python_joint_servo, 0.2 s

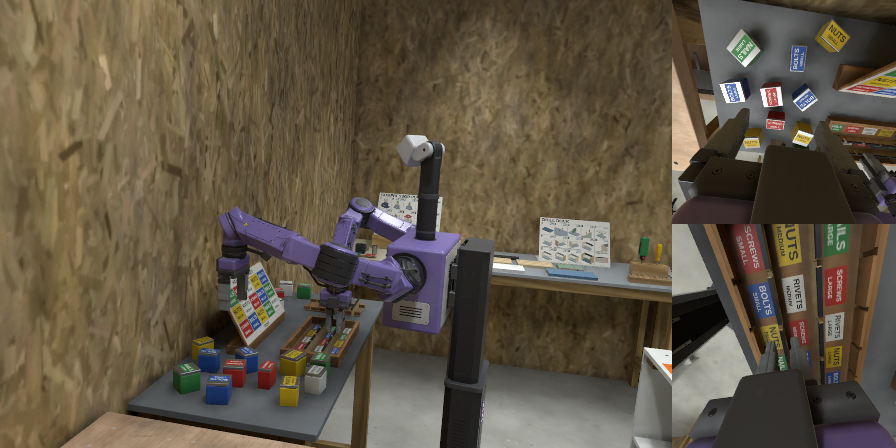R joints 113 6 71 114 -53 -78 27, 309 63 61, 0 0 -100, 99 12 0, 20. L joints 142 69 49 96 -32 -119 66, 480 412 220, 0 0 -100, 6 -100 0, 94. Torso joints 739. Base. Camera -260 1718 682, 33 -93 -16, -94 -34 5
right.servo_j([1.966, 0.098, 1.233, 1.992, -0.921, -1.366, 0.463])
right.gripper.move(0.020)
left.servo_j([2.479, 1.203, 0.852, 1.677, -0.555, -2.085, 1.151])
left.gripper.move(0.094)
torso.move(0.739)
base.move(0.000, 0.000, 0.000)

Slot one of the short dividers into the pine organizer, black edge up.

right.servo_j([2.002, 0.302, 1.212, 2.146, -0.931, -1.387, 0.419])
left.servo_j([2.480, 1.201, 0.852, 1.678, -0.553, -2.086, 1.154])
